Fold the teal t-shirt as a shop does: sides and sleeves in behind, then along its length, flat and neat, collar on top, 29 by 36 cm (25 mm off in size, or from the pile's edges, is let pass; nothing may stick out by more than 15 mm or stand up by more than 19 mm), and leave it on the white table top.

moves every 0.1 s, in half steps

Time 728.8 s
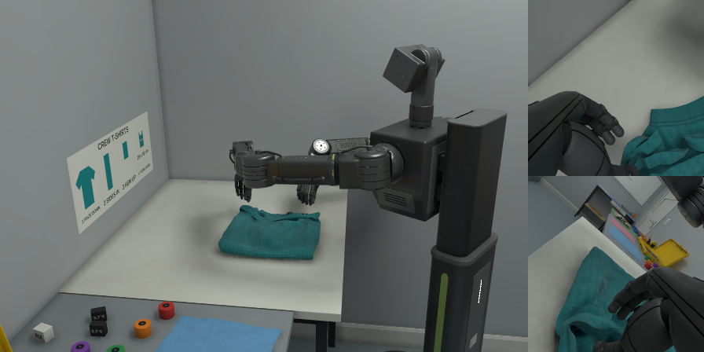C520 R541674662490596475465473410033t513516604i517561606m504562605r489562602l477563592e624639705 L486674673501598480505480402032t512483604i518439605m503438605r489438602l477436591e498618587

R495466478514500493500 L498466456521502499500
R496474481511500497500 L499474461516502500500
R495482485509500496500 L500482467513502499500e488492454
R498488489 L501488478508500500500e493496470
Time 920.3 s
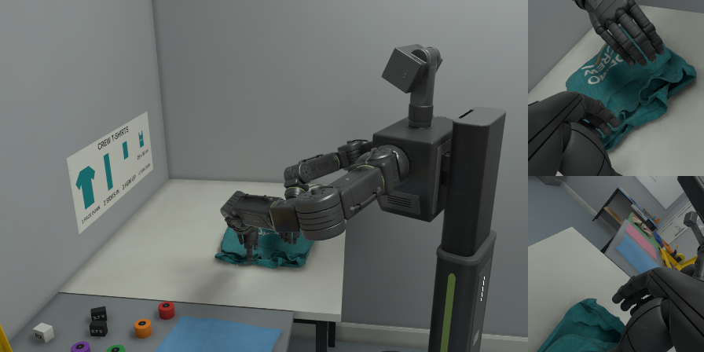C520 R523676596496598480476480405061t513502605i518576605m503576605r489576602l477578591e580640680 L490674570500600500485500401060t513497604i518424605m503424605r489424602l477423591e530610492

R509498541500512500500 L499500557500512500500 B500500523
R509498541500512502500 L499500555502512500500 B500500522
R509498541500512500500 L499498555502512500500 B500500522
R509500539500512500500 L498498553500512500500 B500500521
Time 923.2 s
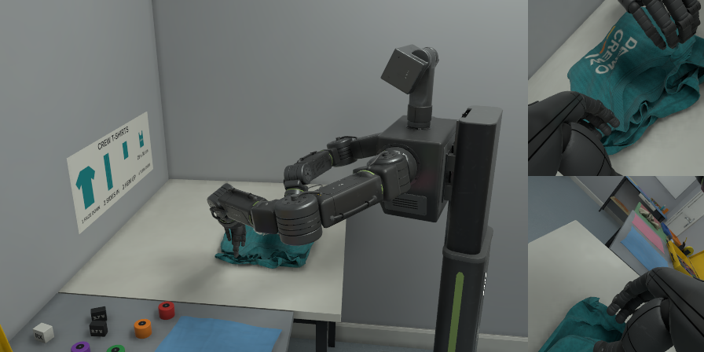C520 R522677594497599489475488404027t512518604i518557605m503557605r489557602l477560592e571637683 L480674578499600492484492402060t513497604i518424605m503424605r489424602l477423591e519617501

R500504490507500498500t500504500i500496500m500495500r500495500l500495500 L486500517493500502500
R500506490507500498500t500504500i500496500m500495500r500495500l500495500 L486504517
R500508490509500498500t500504500i500496500m500495500r500495500l500495500 L488510516496500501500
R501512488511500498500t500504500i500495500m500495500r500495500l500494500 L488516516496500501500
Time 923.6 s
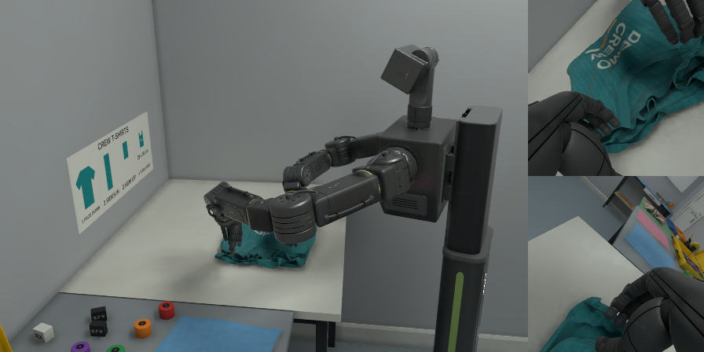C520 R522678593498600492475492403018t513521604i518553605m503552605r489552602l477554592e569636680 L478675580499599490484489402060t513497604i518424605m503424605r489424602l477423591e517617504

R501514488511500498500t500504500i500495500m500495500r500495500l500494500 L490520516493500502500
R500516490509500498500t500504500i500495500m500495500r500495500l500494500 L490522514
R500516490509500498500t500504500i500495500m500495500r500495500l501494500 L493522511495500503500
R500514492t500504500i500495500m500495500r500495500l501495500 L496518509
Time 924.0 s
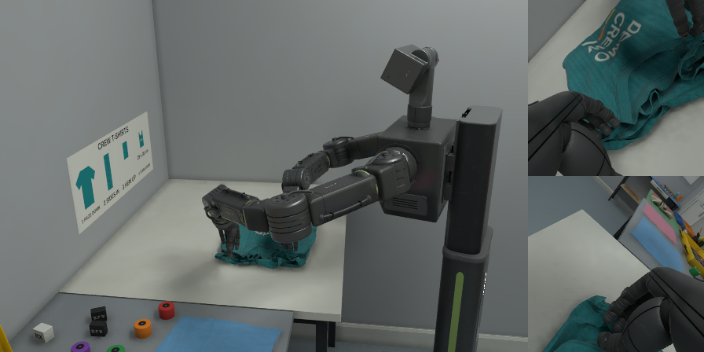C520 R522681591499600498475498403007t513527604i518547605m503545605r489545602l477546592e567636677 L476679582498599486484486402060t513497604i518424605m503424605r489424602l477423591e514619508

R501510494504500499500t500505500i500495500m500496500 L498514508498500501500
Rt500505500i500496500
Rt500505500
R502500499502500500500t500505500
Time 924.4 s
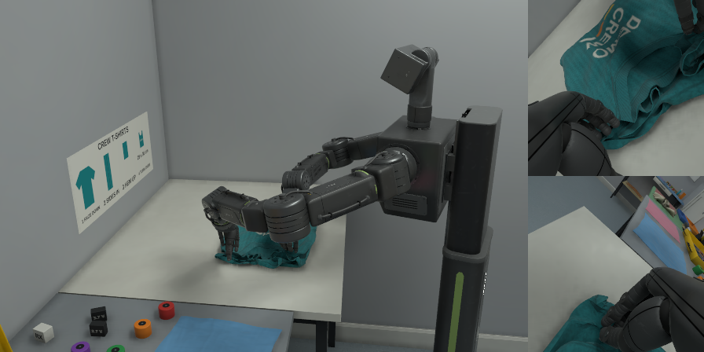C520 R522682590500600499475499403000t513531604i518543606m503542605r489542602l477544592e566636676 L475681583498599485484485402060t513497604i518424605m503424605r489424602l477423591e514619509

Rt500505500
Rt500502500i500498500
R502498500500500500500t501509497i499494498m500497499
Rt502520491i499488495m500494497
Rt501511495i499493497m500497498
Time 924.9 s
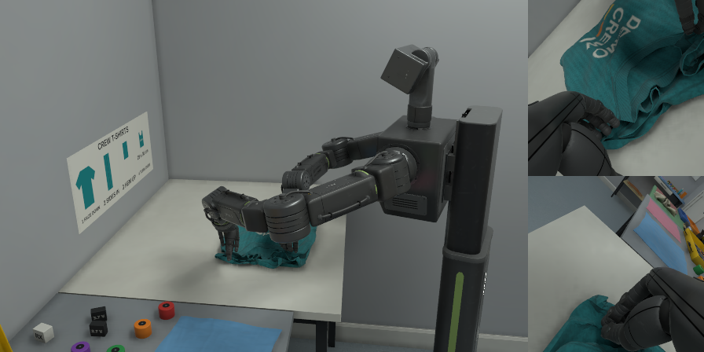C520 R522682590500600500475500403000t512536604i518542606m503540605r489542602l477544592e566636675 L475681583498599485484485402060t513497604i518424605m503424605r489424602l477423591e514619509

R502502499t501502499i500497499m500500499 L502500500
R503504497t501501500m501500500 L502504500
R502508492i499497499 L502508500
R500512490 L502512500
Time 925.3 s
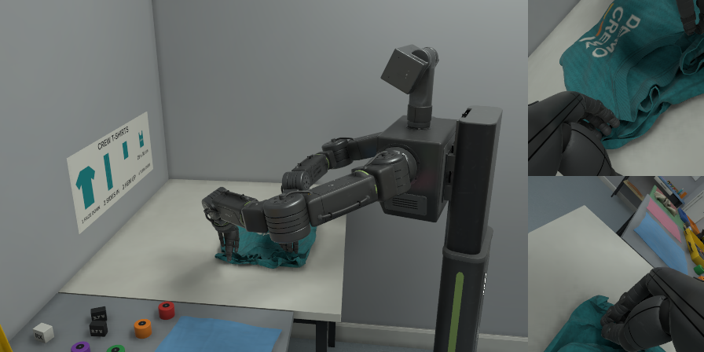C520 R522683590500600500475500403000t512535604i518543606m504541605r489542602l477544592e566636675 L475681583498599485484485402060t513497604i518424605m503424605r489424602l477423591e514620509

R499518485 L502516500
R500522484t501510496i499491496m500496498r500496500l500496500 L500520500
R500522484t503522490i498484493m500492497 L500522500
R499522485t505531482i498479489m501490495 L500524500
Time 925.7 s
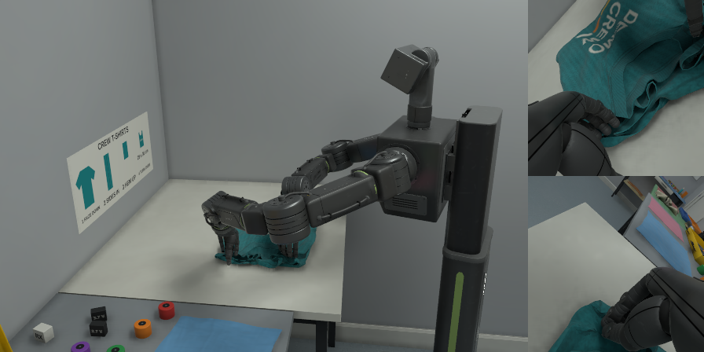C520 R521686587500600500475500403000t512536604i518541605m503540605r489540603l477541592e565638672 L475684583498599485484485402060t513497604i518424605m503424605r489424602l477423591e513621510

R499522487m501491495 L500522500
R500520490t506528483m502491495 L502520500
R502516492t506525484i497482490 L502516500
R501512494 L502512500
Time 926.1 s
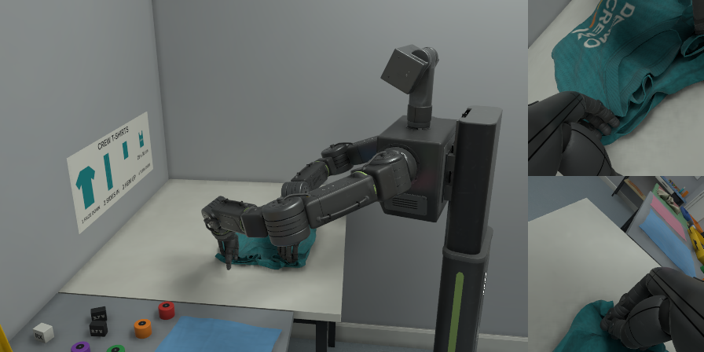C520 R521689585500600500475500403000t511542602i518539604m503539605r489538602l477540592e565640670 L475688583498599485484485402060t513497604i518424605m503424605r489424602l477423591e513622511

hold
hold
hold
hold
Li500501500
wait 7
Lm501501499
Li500500501m501501500
hold
hold
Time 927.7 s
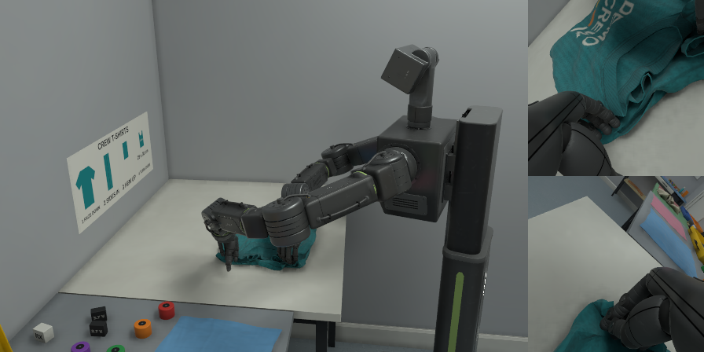C520 R521690585500600500475500403000t512542602i518539604m503539605r489538602l477540592e565640670 L475689583498599486484485402060t513497604i518425606m504425605r489424602l477423591e513622511

hold
Li499500500
hold
L500500498
R502502499 L501500496i500499499m499500500
R501502494 L499500494
R500502490 L498500489
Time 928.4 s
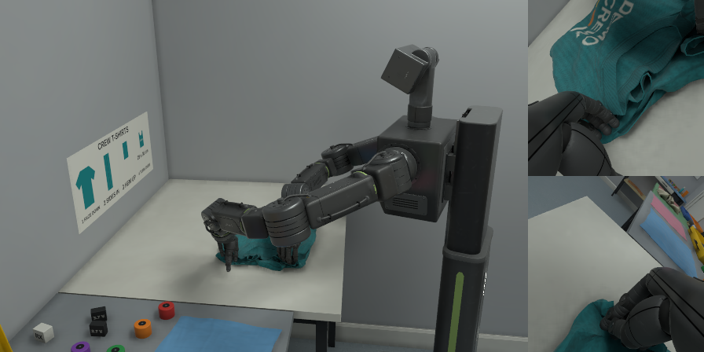C520 R521690584500600500475500403000t512542602i518539604m503538605r489538602l477540592e565640670 L474689582498599486484485402060t513497604i517424605m503424605r489424602l477423591e513622511

R501502486 L497500487e500496498
R502500484 L496500483e501492496
R502500482 L494500480
R501500480 L494500480i501501500
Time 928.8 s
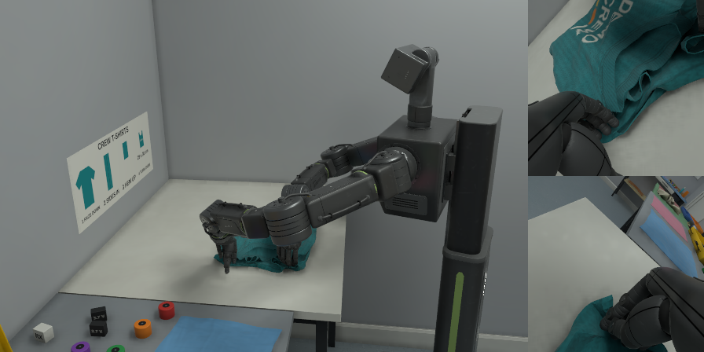C520 R521690582500600500475500403000t512542602i518539604m503538605r489538602l477540592e564640668 L473689580497599486484485402060t513497604i517423605m503424605r489424602l477423591e514621509

R503502480 L493500480
R503500478 L491500479
R505500481 L491500479i500501500
R505500481 L490500481
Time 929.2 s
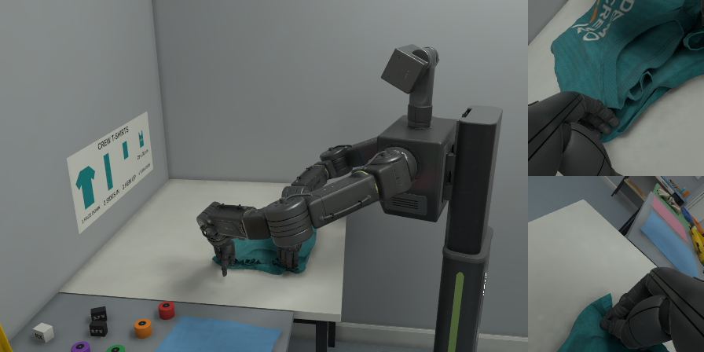C520 R521690579500600500475500403000t512542602i518539604m503539605r489538602l477540592e563640665 L472689576498599486484486402060t513497604i518424605m503424605r489424602l477423591e514621508

R506502485 L492500484
R505500487 L493500488
Li500501501
R503500495 L497498495m501500500
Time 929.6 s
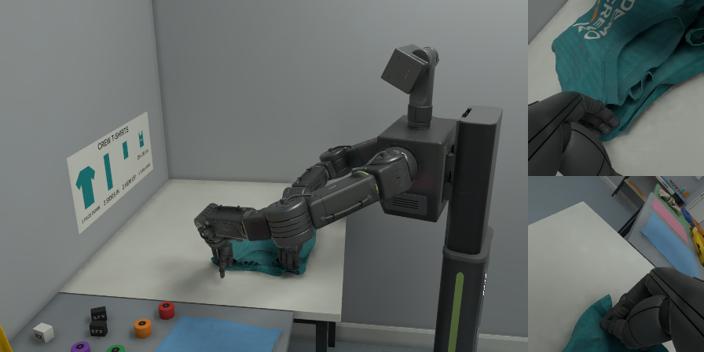C520 R521690577500600500475500403000t512542602i518539604m503539605r489538602l477540592e563641663 L471689574498599486484486402060t513497604i518424605m503424605r489424602l477423591e515621508

hold
hold
L502500500i499502500m500501500
hold
Lm499501500
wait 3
Li500501499
hold
R504500501
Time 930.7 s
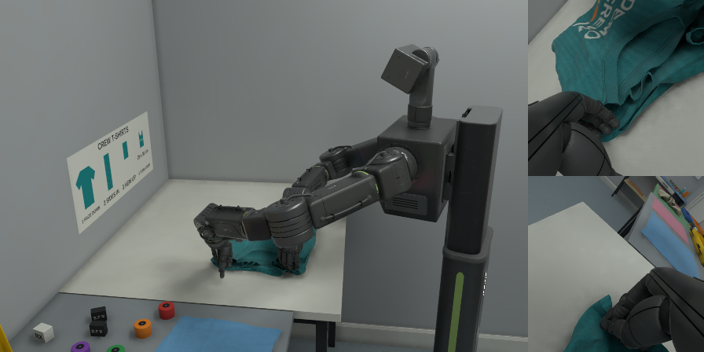C520 R521690576500600500475500403000t512542602i518539604m503539605r489538602l477540592e563641663 L470689574498599486484485402059t513497604i517425605m503424605r489424602l477423591e515621508

R506500501
R510500500e506512501 L500498500i500500501
R513500499e508518500 L498498500
R515500499e510520500
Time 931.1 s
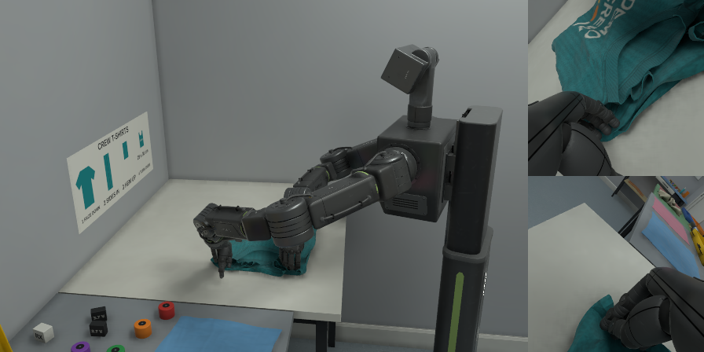C520 R522690576500600500475500403000t512542602i518539604m503539605r489538602l477540592e563642663 L470689574498599486484485402060t513497604i518425605m503424605r489424602l477423591e515621508

R516500500 L498500500
R516500500 L498500500
R515500499 L498500500
hold
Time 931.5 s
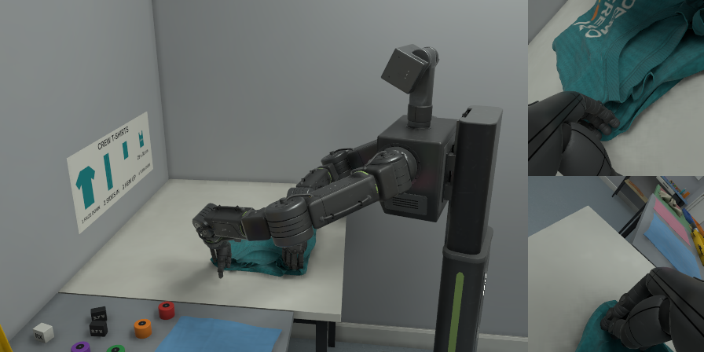C520 R524691576500600500475500403000t512542602i518539604m503539605r489538602l477540592e564644664 L469689574498599486484485402060t513497604i518425606m503424605r489424602l477423591e515621508

hold
R504500501
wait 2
Li500500499
R502498500t505523486i497484491m501492495r500501500l499501500 L502498499t500495500i500503499m500504500r500504500l500504501
R502492500t503508495i499496498m500503499r499510502l499506501 L502492499t500494500i500505500m500505500r500505500l500505501
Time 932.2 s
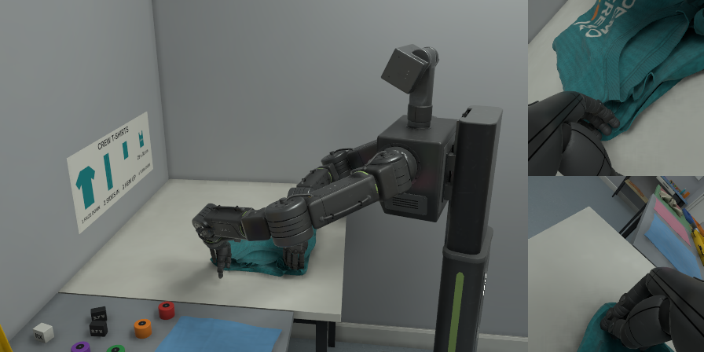C520 R525690576500600500475500403000t512542602i518539604m504539605r489539602l477540592e564644664 L469689574498599486484485402057t513495604i518426605m503426605r490426602l477425592e514621508

R504484501t501484502i500515502m499516501r499523502l497520502 L502484500t500494500i500507500m500505500r500505500l500505501
R504474501t501474503i500527501m499526501r499527500l499526500 L502474500t500496500m500505500r500505500l500503500
R504466501t501470503m500523502r500519499 L502466500t500494500i500504500m500501500r500506500l500505500
R502460500i499517499m501512499r501507498l502510499 L502460500t499500500i500501500r500503500l500503500
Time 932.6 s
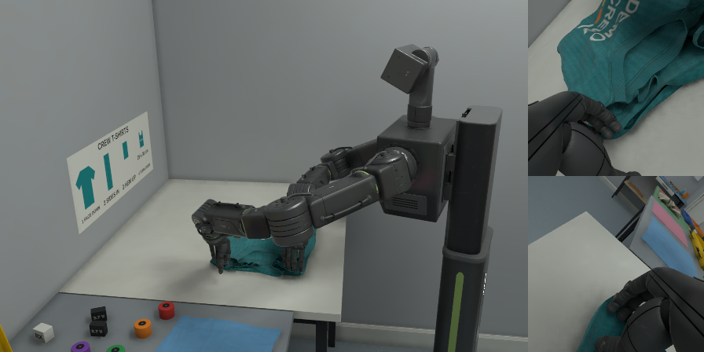C520 R525687576500600500475500403034t513517605i518563606m503563606r488565603l475565593e564642665 L469685574498599485484485402045t513489604i518432605m503430605r490432602l477431592e515620507

R503458503i499507499m500507499r501505499l502507499 L503458503502500500500t499500500m500501500r500499500l500501500
R502458507t500496500m500504499 L503458505504500499500t500501500r500499500l500498500
R503458513l501503499 L504460509507500498500
R505460522i500501500 L505462515507500498500
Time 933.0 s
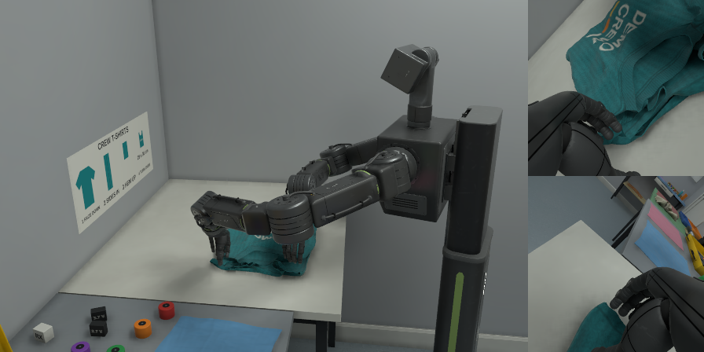C520 R525680577500600500475500403045t513511605i517568605m503568605r489568602l477570592e563639666 L469679575498599488484488402045t513489604i518432605m503431605r490431602l477430592e515619506

R505464530 L503466521507500498500
R507466539 L504468528508500500500
R507470547 L505472532508500500500
R507474547 L507478532508500500500
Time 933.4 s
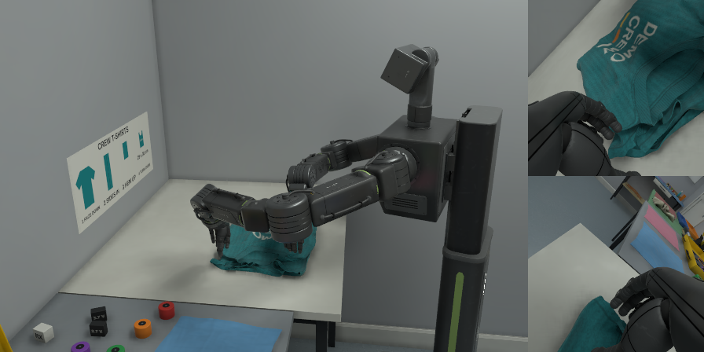C520 R525675584500600500475500403045t513511605i517568605m503568605r489568602l477570592e564637671 L469674579498600492484492402045t513489604i518432605m503431605r490432602l477430592e515618507

R506478545 L507482530
R506484536 L506488526504500499500
R506490528 L503490521504500499500
R504494517 L503494513
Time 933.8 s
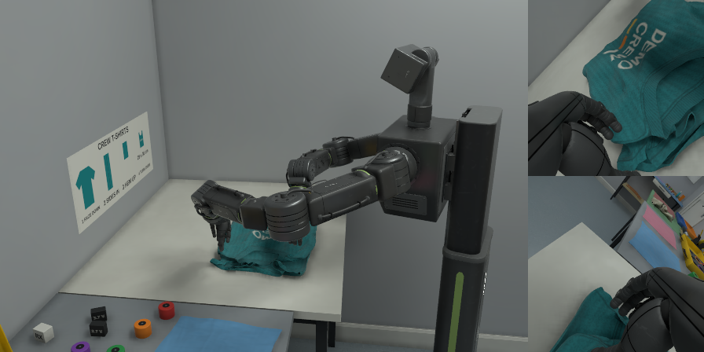C520 R526673589500600500475500403045t513511605i517568605m503568605r489568602l477570592e566636676 L470673583499600495484495401045t513489604i518432605m503431605r490432602l477430592e514618509

hold
R503498505
hold
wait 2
R504502499 L502502507
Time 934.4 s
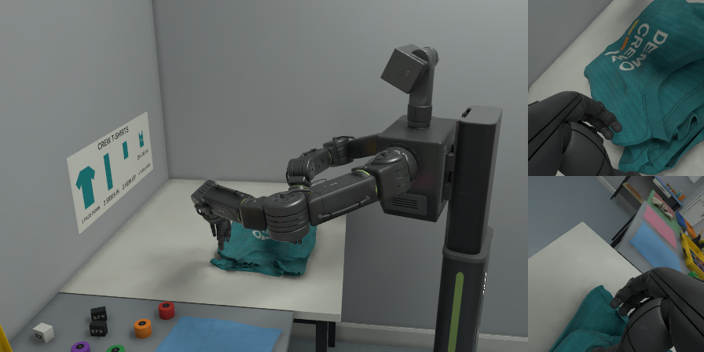C520 R526672590500600500475500403045t513511605i517568605m503568605r489568602l477570592e567635677 L470672584499600495484495401045t513489604i518432605m503431605r490432602l477430592e513618509

R504504499 L503504513
R506510499 L503508521502500500500
R506514499 L503512530502500499500
R508520500 L504520534504500499500
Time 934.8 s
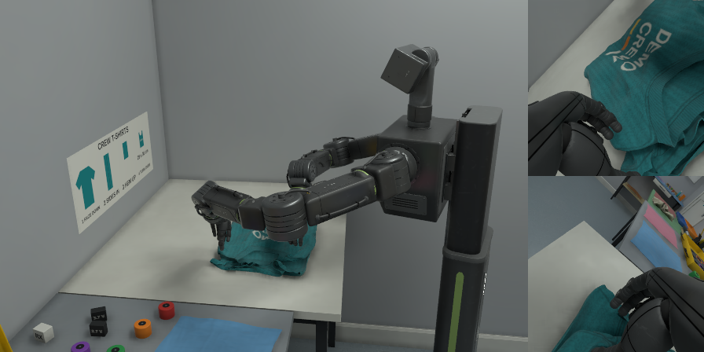C520 R526674590500600500475500403045t513511605i517568605m503568605r489568602l477570592e567636677 L470674587500600496484496401045t513489604i518432605m503431605r490432602l477430592e512619511

R508526500 L506524536504500499500e488508526
R508530500 L505530532506500499500
R506534499e504512499 L504532526
R504536499 L504534517
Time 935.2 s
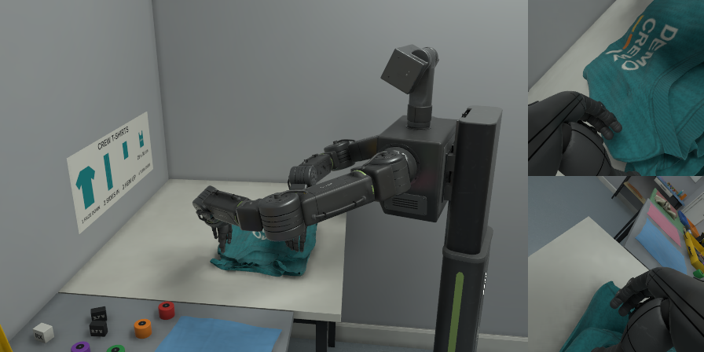C520 R527679590500600500475500403045t513511605i517568605m503568605r489568602l477570592e568639677 L470679592500600499484499401045t513489604i518432605m503431605r490432602l477430592e511621514

R504538499 L504536509504500501500
R504536501 L503536505
R504534501 L504534501
R504528501 L504528501500500500500
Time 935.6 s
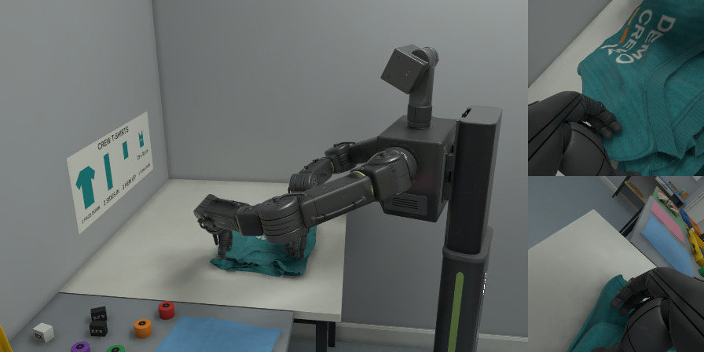C520 R527685590500600500475500403045t513511605i517568605m503568605r489568602l477570592e569641677 L470685593500600500484500401045t513489604i518432605m503432605r490432602l477430592e511623516

R502522500 L502520500
R502514500 L502512500
L502506500
hold
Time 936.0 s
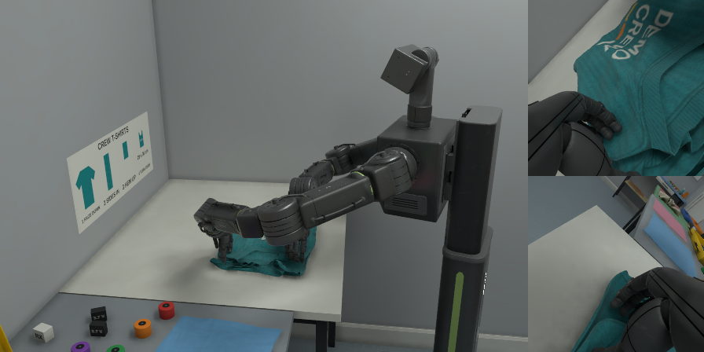C520 R527688590500600500475500403045t513511605i517568605m503568605r489568602l477570592e569643676 L470687593500600500484500401045t513489604i518432605m503432605r490432602l477430592e511625516

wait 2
R502498499t500505500i500495500m500495500r500495500l500495500 L502498499t500495500i500505500m500505500r500505500l500504500
R500498498
R501498496t500505500i500495500m500495500r500495500l500495500 L503498497t500495500i500505500m500505500r500505500
R501498496t500505500i500495500m500495500r500495500l500495500 L501498496t500496500i500504500m500505500r500505500l500503500
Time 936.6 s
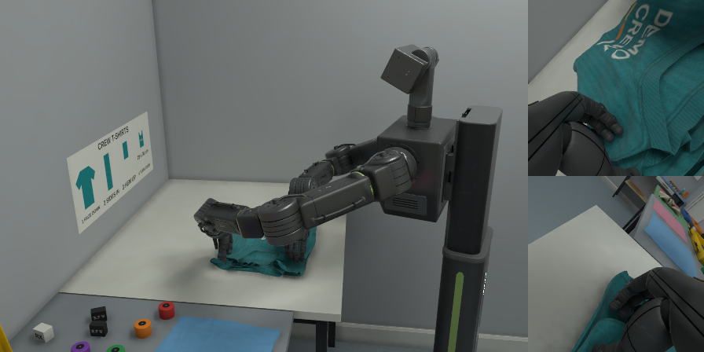C520 R527688589500600500475500403036t513515605i517564605m503563605r489564602l477566592e569643676 L470687593500600500484500401036t513485604i518436605m504436605r490436602l477433592e511625516

R501498494t500504500i500495500m500495500r500495500l500495500 L501498494t500496500i500504500m500505500r500505500l500503500
R501498494t500504500i500496500m500495500r500495500l500495500 Lt500496500i500504500m500505500r500505500l500504500
R501500494t500505500i500496500m500495500r500495500l500495500 L501498496t500496500i500504500m500505500r500505500l500503500
R501500496t500505500i500496500m500495500r500495500l500495500 L503498497t500496500i500504500m500505500r500505500l500504500
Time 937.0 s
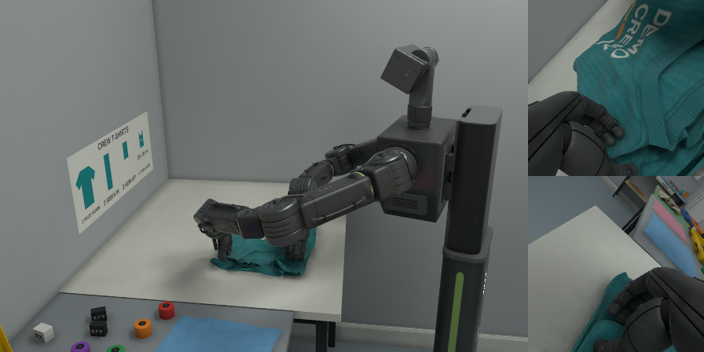C520 R527688588500600500475500403026t513519605i517558605m503558605r489558602l477560592e569643675 L470687592500600500484500401027t513481604i518441605m504442605r490442602l477437592e511625516

R499500496t500505500i500496500m500495500r500495500l500495500 L501498494t500496500i500504500m500505500r500505500l500504500
R499498496t500505500i500496500m500495500r500495500l500495500 Lt500496500i500504500m500505500r500505500l500504500
R501498494t500505500i500496500m500495500r500495500l500495500 L501498494t500496500i500504500m500505500r500505500l500505500
R501498496t500505500i500496500m500495500r500495500l500495500 Lt499496500i500504500m500505500r500505500l500505500
